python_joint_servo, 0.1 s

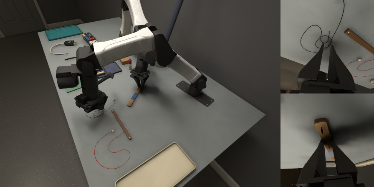R joints 67 27 96 36 106 37, 249 90 864, 39 20 -90, -45 89 0, 17. L joints 23 51 50 72 95 39, 490 101 887, 15 3 -99, -27 96 -1, 16. Camera 624 507 1381, -46 -52 -72, -76 65 2
right.servo_j([1.170, 0.480, 1.671, 0.633, 1.858, 0.653])
right.gripper.move(0.017)
left.servo_j([0.408, 0.887, 0.872, 1.255, 1.661, 0.673])
left.gripper.move(0.016)

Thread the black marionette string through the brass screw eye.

right.gripper.move(0.013)
left.servo_j([0.410, 0.887, 0.876, 1.239, 1.675, 0.677])
